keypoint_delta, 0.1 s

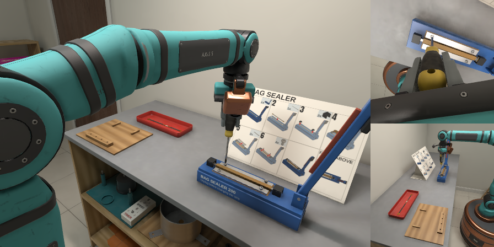R 146 293 641, 0 100 1, 100 0 -8, 33. Base. Camera 518, 1 42 91, 100 -2 0

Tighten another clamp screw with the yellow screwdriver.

R501501500513501473483501526
